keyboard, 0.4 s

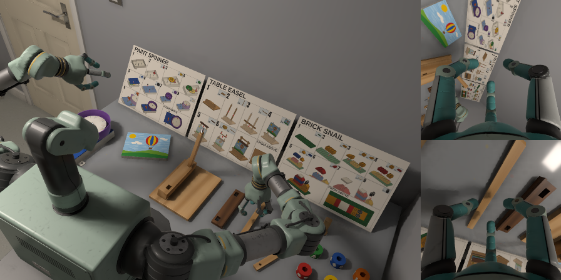R 228 1059 731, 0 100 0, -84 0 54, 52, tips 0 -34 147, 29 17 147, -29 17 147. L -333 685 994, 50 57 65, -38 -53 75, 51, tips 0 34 146, 29 -17 147, -29 -17 146. Camera 1129, 5 70 71, 100 -7 0

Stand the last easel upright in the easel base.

R> d1 f36 w1
